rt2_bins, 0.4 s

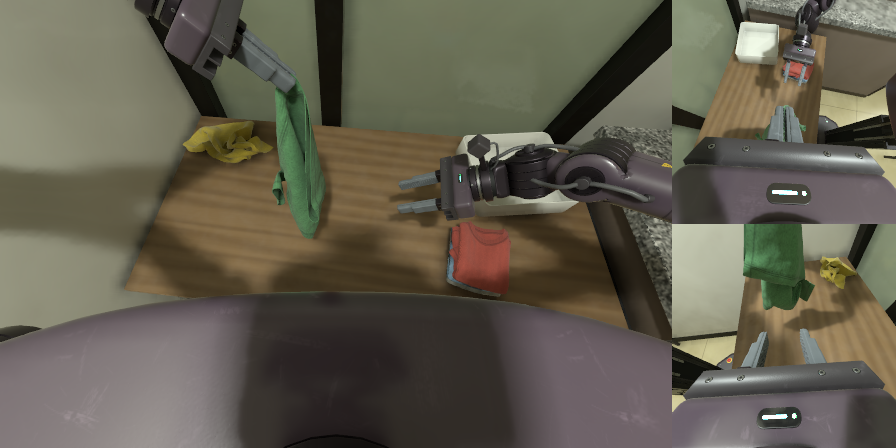R 403 -139 257, 12 84 -53, 99 -14 0, 45. L 437 67 491, 1 -70 -71, -100 -2 0, 2. Base. Head 0 64. Camera 117 -1 721, 43 0 -90, 0 -100 0

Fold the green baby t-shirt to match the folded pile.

0 130 128 128 128 128 115 127 139 126 129 130 127 144 255 128 128 128 128 128
